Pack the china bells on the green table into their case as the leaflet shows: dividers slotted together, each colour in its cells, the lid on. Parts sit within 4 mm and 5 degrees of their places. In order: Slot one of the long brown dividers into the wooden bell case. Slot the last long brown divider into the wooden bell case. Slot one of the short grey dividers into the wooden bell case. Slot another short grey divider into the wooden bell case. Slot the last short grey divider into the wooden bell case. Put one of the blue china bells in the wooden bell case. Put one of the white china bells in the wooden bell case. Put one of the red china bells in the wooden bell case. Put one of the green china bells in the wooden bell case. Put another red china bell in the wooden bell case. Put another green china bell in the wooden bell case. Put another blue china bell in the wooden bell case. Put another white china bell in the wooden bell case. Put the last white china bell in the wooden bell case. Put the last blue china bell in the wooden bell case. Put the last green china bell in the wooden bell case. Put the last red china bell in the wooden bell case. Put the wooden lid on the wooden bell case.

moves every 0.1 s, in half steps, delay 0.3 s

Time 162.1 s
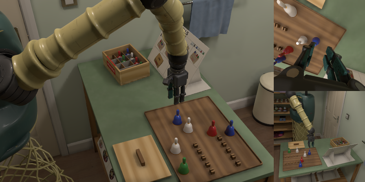C538 R533742541500600501453499588039e503587478

hold
R498500500
hold
hold
hold
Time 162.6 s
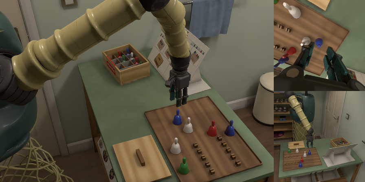C538 R534742539500600500453500588040e503588475

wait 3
R500514500
R500532500
R500554500
R502570500e521544530
R500564500e518542527
R498548500e513532522
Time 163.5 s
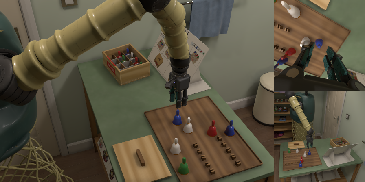C538 R534745539500600500453500588040e504590476

R498528500e507518513
R498514500e504510507
R500504500e499500504
hold
hold
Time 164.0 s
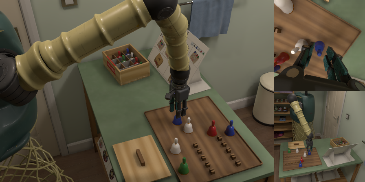C538 R534760539500600500453500588040e508599483

R498500500500500500468
hold
hold
hold
hold
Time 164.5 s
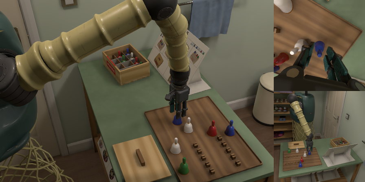C538 R534761539500600500453500588040e508599484

hold
R500498500500500500497
hold
hold
hold
